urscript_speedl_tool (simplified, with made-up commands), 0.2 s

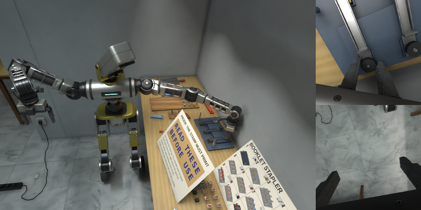R -562 685 700, 0 100 0, 99 0 16, 110. L 498 955 884, 0 100 0, 41 0 91, 29. Base. Camera 1009, 2 63 78, 100 -4 0

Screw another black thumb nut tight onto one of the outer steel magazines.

right: speedl(in_tool([0.000, 0.000, 0.000, 0.00, 0.00, 0.00]), a=5)
right: rq_move(0)
left: speedl(in_tool([0.000, 0.000, 0.000, 0.00, 0.00, 0.17]), a=5)
left: rq_move(166)
set_base([0.000, 0.000, 0.00])
